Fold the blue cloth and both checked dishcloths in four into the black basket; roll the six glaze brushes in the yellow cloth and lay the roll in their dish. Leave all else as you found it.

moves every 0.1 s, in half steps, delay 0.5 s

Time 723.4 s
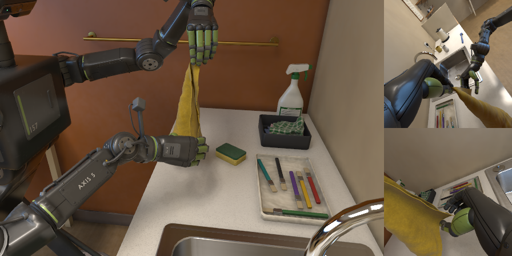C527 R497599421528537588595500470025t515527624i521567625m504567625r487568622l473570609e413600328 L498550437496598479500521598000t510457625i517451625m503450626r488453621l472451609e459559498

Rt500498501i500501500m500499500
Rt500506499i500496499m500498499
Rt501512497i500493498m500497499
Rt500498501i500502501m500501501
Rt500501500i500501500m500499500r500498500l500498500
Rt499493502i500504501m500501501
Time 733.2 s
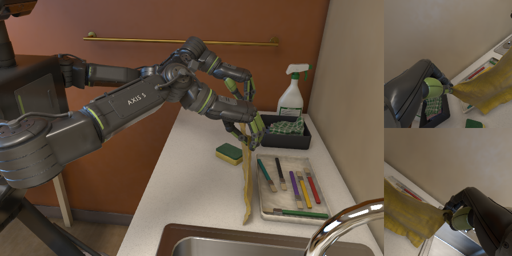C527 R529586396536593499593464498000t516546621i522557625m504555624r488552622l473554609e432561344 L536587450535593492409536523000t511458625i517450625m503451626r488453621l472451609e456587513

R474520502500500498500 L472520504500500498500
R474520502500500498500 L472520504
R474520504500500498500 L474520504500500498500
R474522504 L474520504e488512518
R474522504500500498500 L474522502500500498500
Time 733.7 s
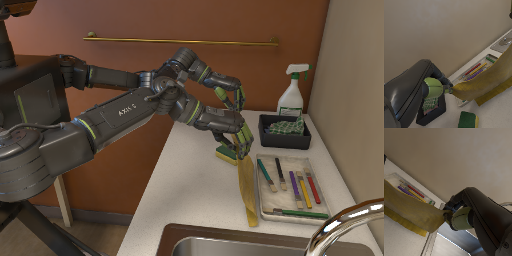C527 R524592397538593499593462498000t516546621i522557625m504555624r488552622l473554609e430565340 L530593451536593491410537522000t511458625i517450625m503451626r488453621l472451609e453593518

R474520504500500498500 L474520504
R474522502500500498500 L474522504498500498500
R476520502500500498500 L474522504
R474522504500500498500 L476522504500500498500
R474522504500500498500 L476522504
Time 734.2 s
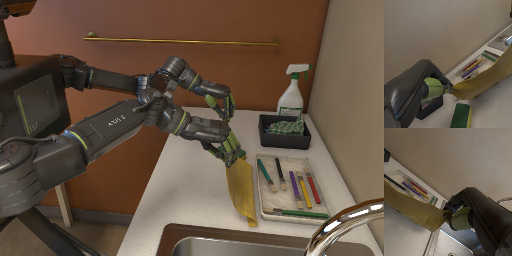C527 R516599398539592499592461498000t516546621i522557625m504555624r488552622l473554609e428568336 L522600452538592491411539522000t511458625i517450625m503451626r488453621l472451609e450598523

R474522504500500498500e494506492 L474522502500500498500
R474520504e496506494 L474522502
R474520504500500498500 L474522504500500498500e486514514
R474522502500500498500 L476522504500500498500e484510514
R476520502 L476520504
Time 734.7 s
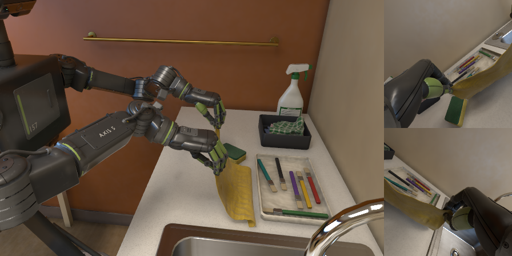C527 R510605398541591499591459498000t516546621i522557625m504555624r488552622l473554609e426572334 L516606453540591490411541522000t511458625i517450625m503451626r488453621l472451609e446603527

R476524504500500498500 L474524504500500498500
R474522504 L476522504
R474522504500500498500 L476522502500500498500
R474522504 L474522502
R474522502500500498500 L474522504498500498500
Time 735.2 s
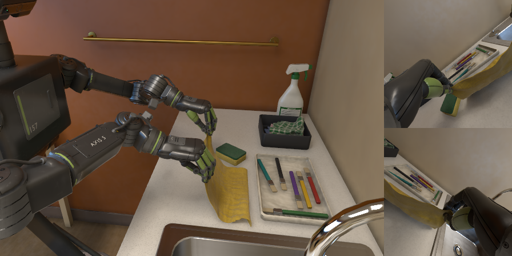C527 R503612399543590499590457498000t516546621i522557625m504555624r488552622l473554609e424575331 L509612454542590490412543522000t511458625i517450625m503451626r488453621l472451609e442607531

R474522502 L476522504
R476522504 L476522504500500498500
R476524502500500498500 L476520504
R474522502 L474522504500500498500
R474522504 L474522502
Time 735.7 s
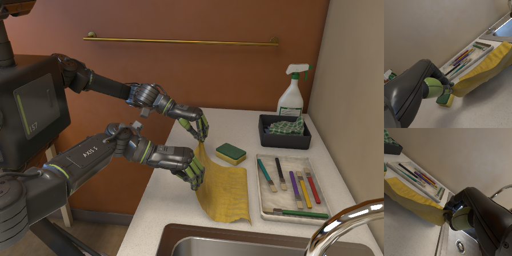C527 R497619400545589499589455498000t516546621i522557625m504555624r488552622l473554609e422580330 L503619454543590490413544522000t511458625i517450625m503451626r488453621l472451609e437612534

R476522504498500498500 L476522502
R476522504e500512504 L476522502500500498500
R476522504500500498500e498510500 L476522504
R476522504 L476524504500500498500
R476520502500500498500 L476524504498500498500
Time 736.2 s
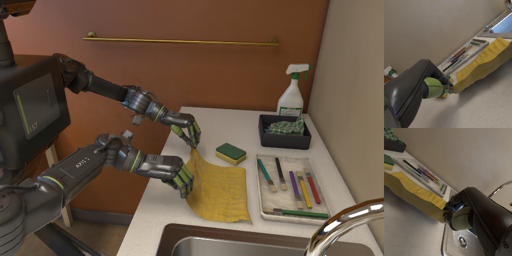C527 R491625401546589500589454498000t516546621i522557625m504555624r488552622l473554609e420585329 L497626456545589489414546521000t511458625i517450625m503451626r488453621l472451609e432616537

R476520502500500496500 L476524502498500496500e482506512
R476520502 L476522502e482506510
R478520502500500496500 L476522504500500498500e480510508
R480518502 L478520504500500498500
R488510502 L486512502500500498500
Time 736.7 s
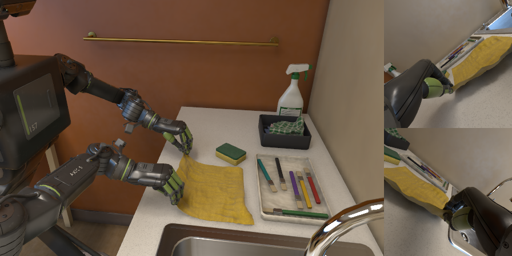C527 R484632402547588499588453498000t516546621i522557625m504555624r488552622l473554609e419589329 L490633456546588489414547521000t511458625i517450625m503451626r488453621l472451609e427619539

L494504500
R498498500
R498498500
hold
hold
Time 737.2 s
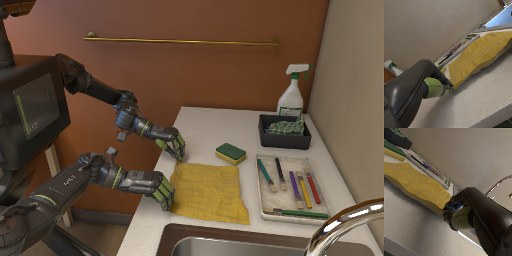C527 R479638402550587499587450498000t516546621i522557625m504555624r488552622l473554609e418594329 L484639457548587488416550521000t511458625i517450625m503451626r488453621l472451609e421622542

hold
hold
hold
hold
hold
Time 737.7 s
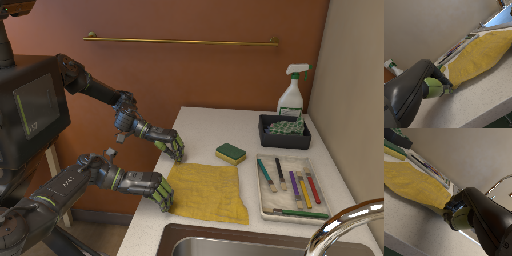C527 R478638403550587499587450498000t516546621i522557625m504555624r488552622l473554609e417594329 L484640457548587488416550521000t511458625i517450625m503451626r488453621l472451609e421622542

hold
hold
hold
hold
hold
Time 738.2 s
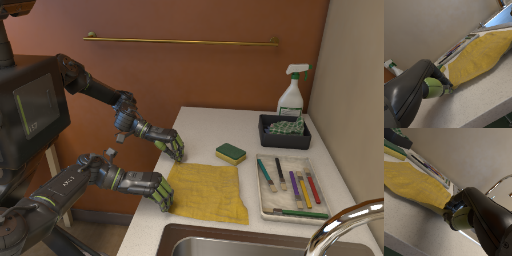C527 R478638403550587499587450498000t516546621i522557625m504555624r488552622l473554609e417594329 L484640457548587488416550521000t511458625i517450625m503451626r488453621l472451609e421622542

hold
hold
hold
hold
hold
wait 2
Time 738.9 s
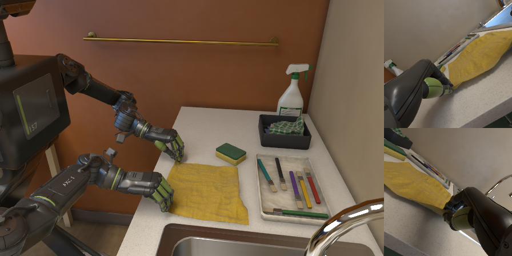C527 R478638403550587499587450498000t516546621i522557625m504555624r488552622l473554609e418594329 L484640457548587488416550521000t511458625i517450625m503451626r488453621l472451609e421622542

hold
hold
L498496498
hold
L498498500
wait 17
R510486500500502500500 L512484498
R522472498500502502500 L524470496500500502500
R528468498500500504500 L528464494502500504500
R528470496500500504500 L528464494502500504500
R526468496500500504500e510472502 L528464494500500504500
R526466498500500504500e512470504 L528464496500500504500
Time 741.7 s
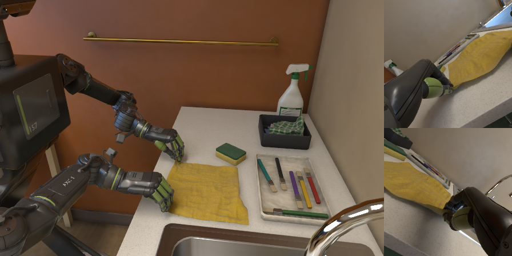C527 R478638403550587499587450498000t516546621i522557625m504555624r488552622l473554609e418594329 L484640457548587488416550521000t511458625i517450625m503451626r488453621l472451609e421622542

R526466496500502504500 L528464498
R526466496 L528466496502500502500
R528466496500500502500 L528466496
R528466496 L528464496500500502500
R528466496502500502500 L526464496
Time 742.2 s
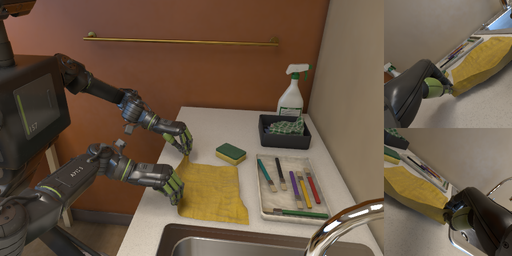C527 R486631402547588499588453498000t516546621i522557625m504555624r488552622l473554609e420589329 L492632456545588488414547521000t511458625i517450625m503451626r488453621l472451609e428619538

R528464496 L526464496500500502500e526476486
R528464496500500502500 L526466496e526474486
R528464496 L528466496502500502500
R526466496500500502500e508472506 L528466496
R528466496500500502500 L528464496500500502500
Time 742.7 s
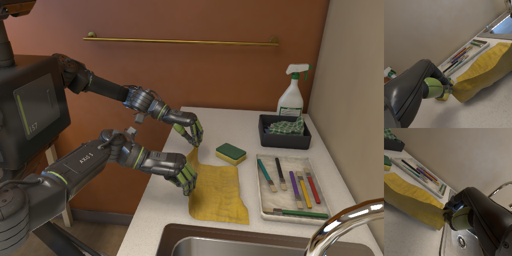C527 R493623401545589498589455497000t516546621i522557625m504555624r488552622l473554609e422583330 L499624455543589489413545521000t511458625i517450625m503451626r488453621l472451609e435614535

R528466496500500502500 L526464496
R528466496500500502500 L528466496
R528464494500500502500 L528466496500500502500
R528466496 L528464496
R526466496500500502500 L528466496500500502500
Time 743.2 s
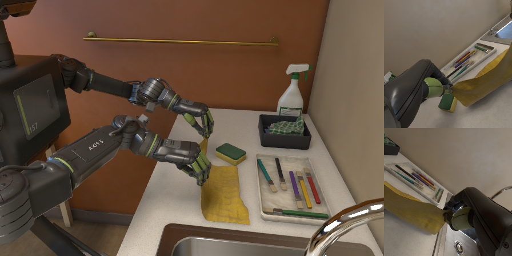C527 R502613400542591499590458497000t516546621i522557625m504555624r488552622l473554609e424576332 L508614453541591490412542522000t511458625i517450625m503451626r488453621l472451609e442608531

R528466496 L528468496
R528466496500500502500 L528466496500500502500
R528468496500500502500 L530466496
R528468496500500502500 L530466496502500502500
R528468496e510482516 L528466496
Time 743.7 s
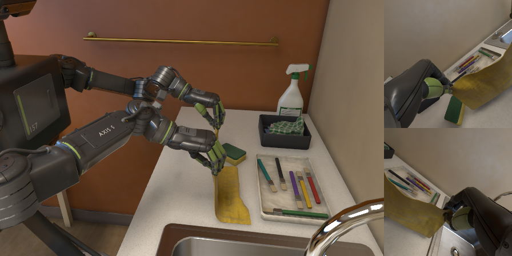C527 R511604399540591499591460497000t516546621i522557625m504555624r488552622l473554609e426571334 L517605452539591490411540522000t511458625i517450625m503451626r488453621l472451609e447602526

R528466496500500502500e510478518 L528466496
R528468496 L530468496500500502500
R528468496500500502500 L530470496
R528468496 L530468496
R528468494500500502500 L530468496500500502500
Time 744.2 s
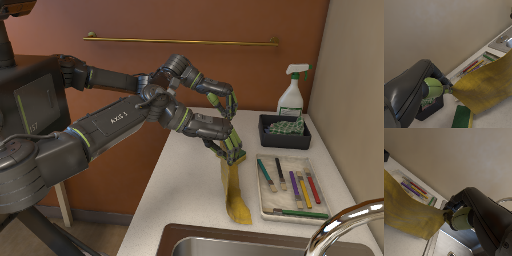C527 R519596397538592499592462497000t516546621i522557625m504555624r488552622l473554609e429567338 L525596451537593491410538522000t511458625i517450625m503450626r488453621l472451609e452596520

R528468496 L528468494
R528470496 L528468496
R526472496500500502500 L528470496502500500500
R514480498 L516480498
L502492500500500500500
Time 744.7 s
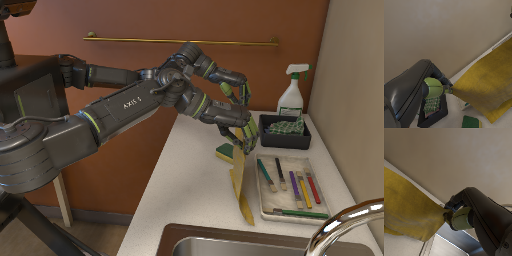C527 R528587396536593499593464497000t516546621i522557625m504555624r488552622l473554609e432562343 L535588450535593491409536522000t511458625i517450625m503450626r488453621l472451609e456589514

R496498500
hold
hold
hold
hold
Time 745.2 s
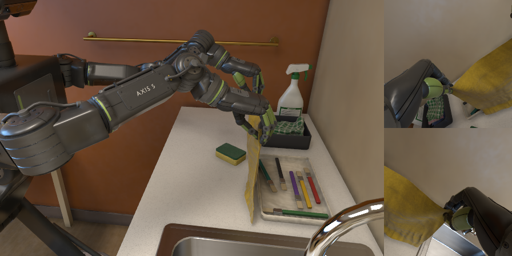C527 R535580395534594499594466497000t516546621i522557625m504555624r488552622l473554609e435559350 L542581449534594492409535522000t511458625i517450625m503450626r488453621l472451609e458582507

L498498500
hold
hold
hold
hold
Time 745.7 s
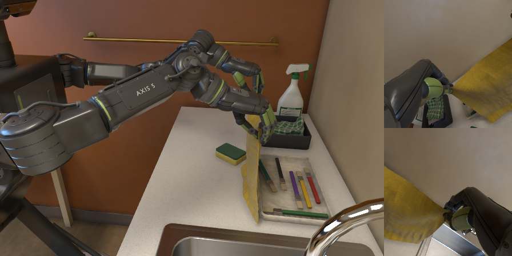C527 R535580395534594499594466497000t516546621i522557625m504555624r488552622l473554609e435559350 L542581449534594492409535522000t511458625i517450625m503450626r488453621l472451609e458582507

hold
hold
hold
hold
hold
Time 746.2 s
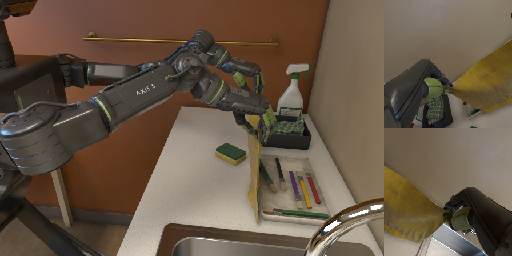C527 R535580395534594499594466497000t516546621i522557625m504555624r488552622l473554609e435559349 L542581449534594492409535522000t511458625i517450625m503450626r488453621l472451609e458582507

hold
hold
hold
hold
hold
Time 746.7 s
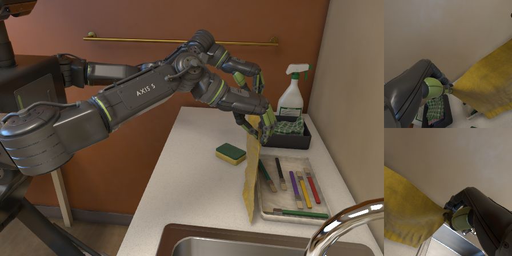C527 R535580395534594499594466497000t516546621i522557625m504555624r488552622l473554609e435559349 L542581449534594492409535522000t511458625i517450625m503450626r488453621l472451609e458582507

hold
hold
hold
R482492502500500498500 L482492504
R466488506 L466488506
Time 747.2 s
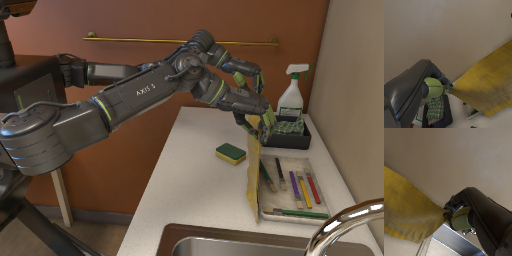C527 R535580395534594499594466497000t516546621i522557625m504555624r488552622l473554609e435559349 L542581449534594492409535522000t511458625i517450625m503450626r488453621l472451609e458582507

R458486506e486490480 L458486506
R458486506 L458486506e496498520
R460488506 L458488506
R462490506502500498500 L460492506500500500500
R462494506 L460496506
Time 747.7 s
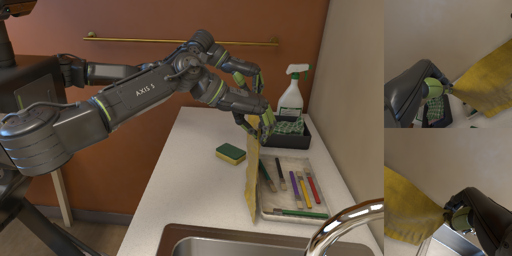C527 R534580395535594499594465497000t516546621i522557625m504555624r488552622l473554609e435559349 L541581449534594492409535522000t511458625i517450625m503450626r488453621l472451609e458582508

R460496504 L460496506500500498500
R458496504 L460496504
R458498506500500498500 L460498506
R460498506 L458498506500500498500
R460498506500498498500 L458498506
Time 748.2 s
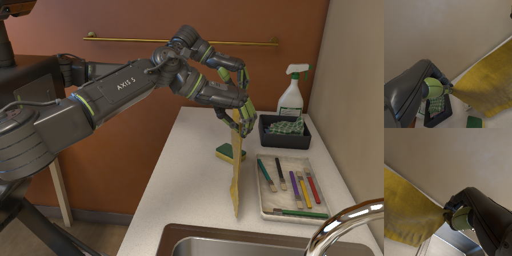C527 R523577397536593499593464497000t516546621i522557625m504555624r488552622l473554609e431557343 L530578451534594492409535522000t511458625i517450625m503450626r488453621l472451609e457583514

R458496504e486492486 L458498506
R458498504498500498500 L458498504498500498500
R458498506 L460498506
R458498506500500498500 L460498506
R460498506 L460498506500500498500
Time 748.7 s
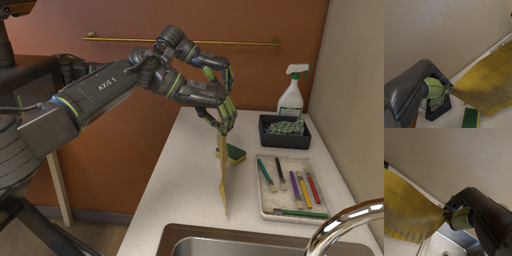C527 R513577398537593500593463497000t516546621i522557625m504555624r488552622l473554609e427557338 L520578452536593492410537522000t511458625i517450625m503450626r488453621l472451609e455585519

R460498504 L458498506
R460498506500500498500 L458498506e494498514
R458498506 L458498504500500498500
R458498506 L460498506
R460498506500500498500 L460500506
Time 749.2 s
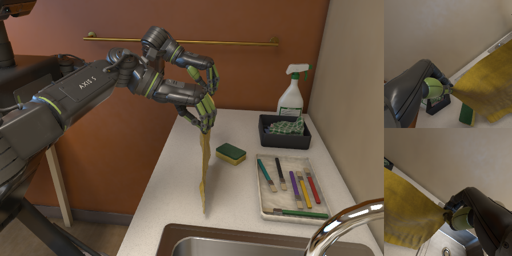C527 R502577400539592499592461497000t516546621i522557625m504555624r488552622l473554609e423556333 L509578453537592491410538522000t511458625i517450625m503450626r488453621l472451609e453587523

R460500506 L460502506500500500500
R460504506e492492496 L460504504
R460506506 L460506504500500498500
R460506504500500498500 L460506506
R460508506 L462508506
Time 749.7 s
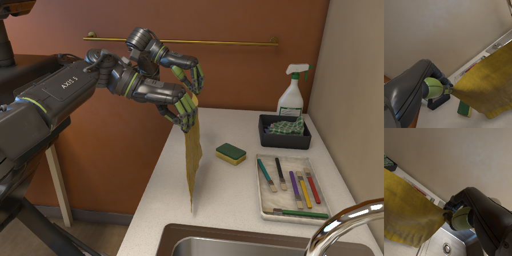C527 R491577401541591499591459497000t516546621i522557625m504555624r488552622l473554609e421556331 L498578455539591491411541521000t511458625i517450625m503450626r488453621l472451609e451588527

R464508506 L464508506500500500500
R478504504 L476504502
hold
R498500500
hold
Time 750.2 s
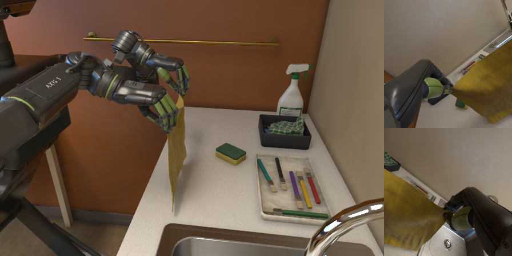C527 R480579403542591499591458497000t516546621i522557625m504555624r488552622l473554609e418555329 L488579456541591490412542521000t511458625i517450625m503450626r488453621l472451609e450589528

hold
hold
R502508500 L502512502
R508520498498500500500 L508524500498502498500
R514524498498500502500 L516526498
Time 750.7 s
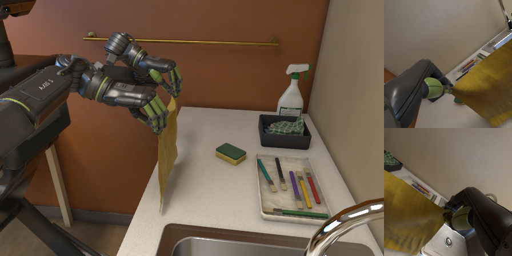C527 R476580403542591499591458497000t516546621i522557625m504555624r488552622l473554609e418555329 L483581457541591490412542521000t511458625i517450625m503450626r488453621l472451609e450590529

R520520498500500502500 L522524498500500502500
R524520498500500504500 L524520498502500504500
R524520496500500504500 L524518496502500504500
R524520496500500504500 L524518496500500504500e498504500
R522518496500500504500e504506504 L524520496500500504500e496504504
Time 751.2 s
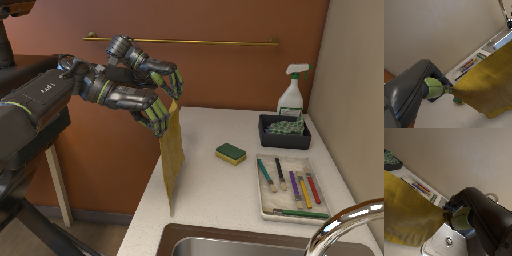C527 R477583403542591499591458497000t516546621i522557625m504555624r488552622l473554609e419557329 L484583457541591490412542522000t511458625i517450625m503450626r488453621l472451609e449592530

R522518498500500504500e506506504 L524518498500500504500
R524520498500500504500e506510502 L522518498502500504500
R524522496500500506500 L522520496502500504500
R522520496 L524520496500500504500
R522520496500500504500 L522520496500500504500
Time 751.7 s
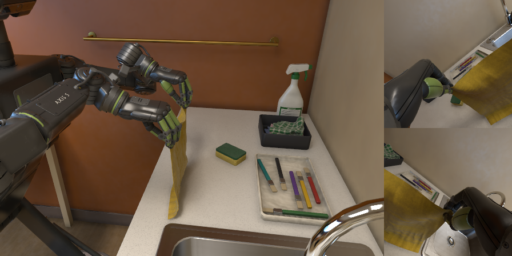C527 R484589402539592499592461497000t516546621i522557625m504555624r488552622l473554609e420560329 L491590456538592490411539522000t511458625i517450625m503450626r488453621l472451609e447595531

R522520496500500504500 L522520496502500504500
R522520498502500504500 L522520496502500504500
R522520498500500504500 L522520496500500504500
R522520496500500506500 L522520496500500504500
R522522496500500506500 L522520498502500506500
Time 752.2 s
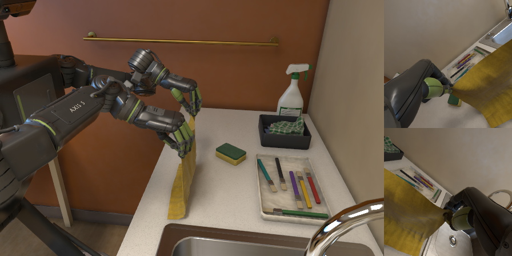C527 R490595401534594499594466497000t516546621i522557625m504555624r488552622l473554609e422563330 L498596455533594491409534522000t511458625i517450625m503450626r488453621l472451609e447597530

R520522498500500504500 L522520498502500506500
R520522498500500504500 L522520496500500504500
R520522496500500506500 L522522496502500504500
R520520496500500506500e510500512 L522522496502500504500
R520520498500500504500 L522520496500500506500
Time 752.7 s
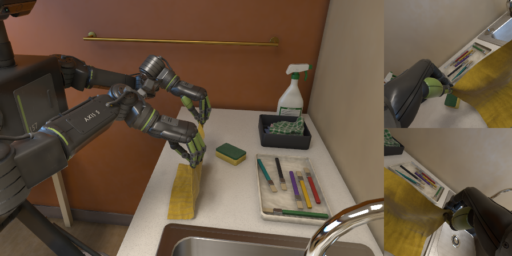C527 R497602400529596499596471497000t516546621i522557625m504555624r488552622l473554609e424566332 L504603454529595492407530523000t511457625i517450625m503450626r488453621l472451609e447599528

R522520498502500504500 L522522498500500506500
R520524496500500506500 L520522498502500504500
R520522496500500506500 L520522496502500504500
R520522498500500504500 L522520496502500504500
R520522498500500504500 L522520496500500504500
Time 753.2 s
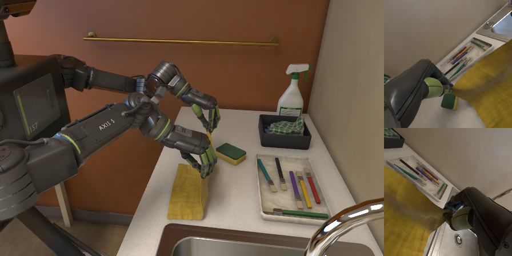C527 R503608399524597499597476497000t516546621i522557625m504555624r488552622l473554609e426568335 L511609453524597494406525523000t510457625i517450625m503450626r488453621l472451609e448601526

R520522498500500506500 L520520496500500506500
R520522498500500506500 L520522498502500506500
R520522496500500504500 L522522498502500504500
R520522496500500504500 L520522496502500504500
R520524498502500506500 L520522496500500504500
